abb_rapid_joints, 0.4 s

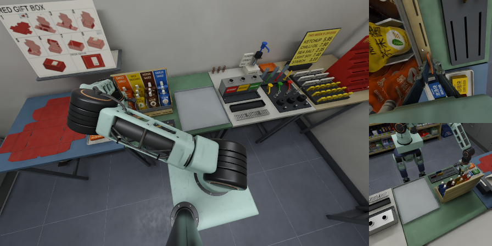R joints -64 71 -46 73 -128 -55 100, 513 384 61, 5 0 -100, -100 -1 -5, 13. Torso joints 438. Base. Camera -15 121 757, 49 -10 -87, -20 -98 0
MoveAbsJ [-64.4,70.6,-45.8,73.3,-127.6,-54.8,100.1], vmax, fine, tool0;
g_MoveTo 13.0;
Set_torso [438.0];
Set_base [0.0,0.0,0.0];

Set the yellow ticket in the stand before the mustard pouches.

MoveAbsJ [-64.7,67.5,-45.2,76.1,-129.4,-54.7,99.7], vmax, fine, tool0;
g_MoveTo 13.5;
Set_base [0.0,0.1,0.0];
